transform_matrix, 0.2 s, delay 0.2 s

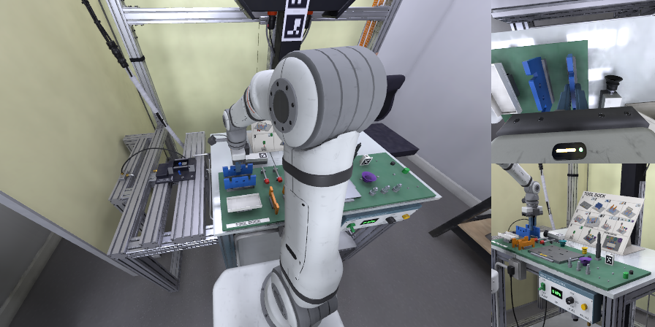R 491 89 66, 1 0 -100, 100 0 1, 8. Camera 5 137 562, 71 -12 -69, -16 -99 0
matrix: -0.003 1.000 0.005 0.491 1.000 0.003 -0.002 0.089 -0.002 0.005 -1.000 0.066; gripper: 0.008

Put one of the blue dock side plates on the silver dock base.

matrix: -0.003 1.000 0.007 0.490 1.000 0.003 -0.002 0.085 -0.002 0.007 -1.000 0.094; gripper: 0.000
